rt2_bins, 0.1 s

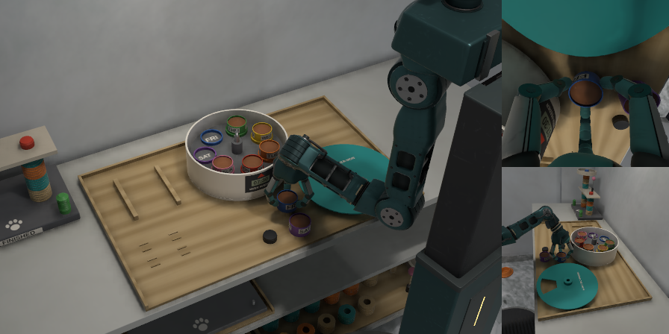R 389 37 42, 7 0 -100, -75 66 -5, 52, tips 0 -33 153, 30 17 152, -30 17 153. Base. Camera -566 960 1333, 57 -48 -67, -64 -77 0

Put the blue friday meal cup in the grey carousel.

0 128 128 128 128 128 128 195 128 128 128 128 128 128 128 128 128 128 128 128
